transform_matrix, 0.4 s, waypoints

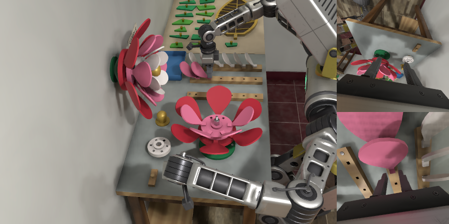R 501 -285 51, -5 -1 -100, 12 -99 0, 30. L 420 400 215, 8 -56 -83, 99 13 0, 60. Base. Camera 209 1012 1086, 27 -67 -69, -95 -28 -10
right matrix: 0.991 0.125 -0.047 0.501 0.125 -0.992 -0.007 -0.285 -0.048 0.001 -0.999 0.051; gripper: 0.030
left matrix: -0.109 0.991 0.078 0.420 0.819 0.134 -0.557 0.400 -0.563 0.003 -0.827 0.215; gripper: 0.060
base: 0.000 0.000 0.000

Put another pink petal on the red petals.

right matrix: 0.991 0.127 -0.046 0.499 0.127 -0.992 -0.007 -0.284 -0.047 0.001 -0.999 0.032
